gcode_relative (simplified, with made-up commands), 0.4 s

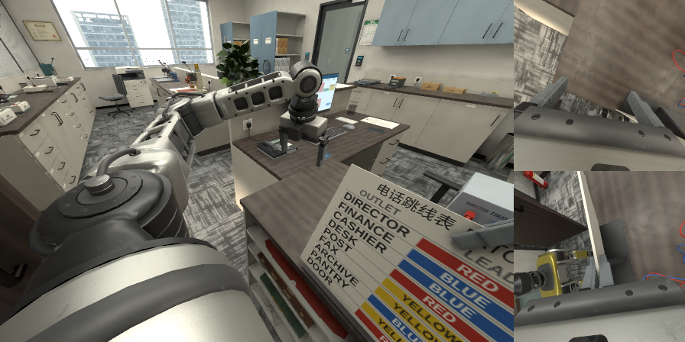R 432 17 269, -29 51 -81, 94 -1 -34, 4. L 456 364 245, 21 5 -98, 21 -98 0, 110. Base. Head 55 35. Camera 91 72 499, 47 67 -57, 82 -57 0

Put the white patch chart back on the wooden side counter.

T1 G91 G1 X-0.5 Y0.2 Z-8.0 A0.0 B0.0 C0.0 S0.0
T2 G91 G1 X0.0 Y0.0 Z0.0 A0.0 B0.0 C0.0 S110.0
